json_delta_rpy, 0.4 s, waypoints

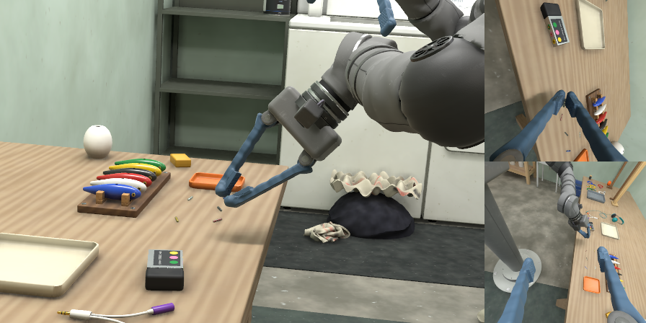R 396 -222 308, 2 79 -62, 91 24 34, 124. L 548 88 65, 68 10 -73, 71 -34 61, 2. Camera 439 1130 362, 9 -97 -23, -99 -10 6

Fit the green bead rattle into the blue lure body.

{"right": {"position": {"x": 0.0, "y": -0.2, "z": 0.0}, "rotation": {"roll": 0.1, "pitch": 0.0, "yaw": 0.0}}, "left": {"position": {"x": 50.9, "y": -25.0, "z": 45.3}, "rotation": {"roll": 22.9, "pitch": -8.8, "yaw": -15.1}, "grip": 0.00}}
